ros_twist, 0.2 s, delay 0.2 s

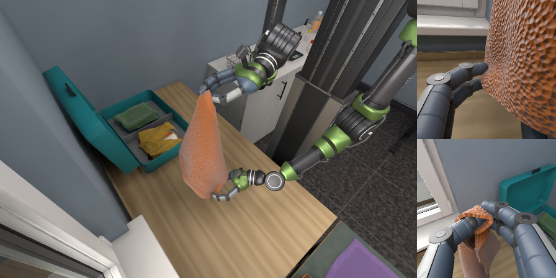R 532 -36 591, 82 -44 -38, -44 -90 9, 0, tips 0 -6 145, 12 2 147, -12 2 146. L 542 45 168, 95 -20 -24, -21 -98 0, 0, tips 0 6 142, 12 -6 144, -12 -5 144. Base. Camera 805 310 942, -41 -49 -77, -79 61 3

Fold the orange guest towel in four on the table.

right_twist: {linear: {x: -0.008, y: -0.008, z: -0.018}, angular: {x: -0.10, y: 0.00, z: 0.14}}
right_gripper: {position: 0.000}
right_thumb: {thumb_x: 0.000, thumb_y: 0.000, thumb_z: 0.000}
right_index: {index_x: 0.000, index_y: 0.000, index_z: 0.000}
right_middle: {middle_x: 0.000, middle_y: 0.000, middle_z: 0.000}
left_twist: {linear: {x: -0.007, y: 0.027, z: 0.012}, angular: {x: 0.08, y: -0.03, z: -0.09}}
left_gripper: {position: 0.001}
left_thumb: {thumb_x: 0.000, thumb_y: 0.000, thumb_z: 0.000}
left_index: {index_x: 0.000, index_y: 0.000, index_z: 0.000}
left_middle: {middle_x: 0.000, middle_y: 0.000, middle_z: 0.000}
cmd_vel: {linear: {x: 0.000, y: 0.000}, angular: {z: 0.00}}
